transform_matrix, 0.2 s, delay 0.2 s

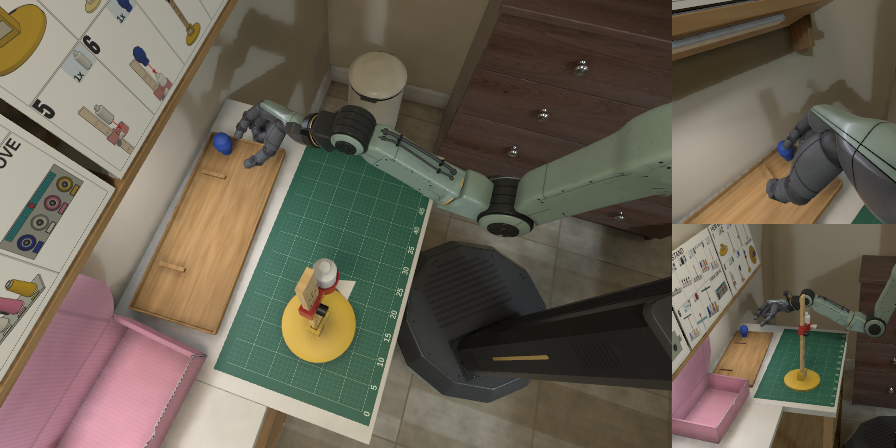R 490 550 125, -1 80 -60, 100 0 -1, 36, tips 19 18 148, 19 94 150, 8 53 89, -14 49 80. Base. Camera 10 513 810, 33 -11 -94, -35 -94 -1
matrix: 0.005 1.000 -0.008 0.490 0.596 0.003 0.803 0.550 0.803 -0.008 -0.596 0.125; gripper: 0.036; thumb: 0.019 0.018 0.148; index: 0.019 0.094 0.150; middle: 0.008 0.053 0.089; ring: -0.014 0.049 0.080
base: 0.000 0.000 0.000

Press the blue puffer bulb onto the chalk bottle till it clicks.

matrix: 0.147 0.969 0.200 0.559 0.584 -0.248 0.773 0.566 0.798 0.003 -0.602 0.084; gripper: 0.037
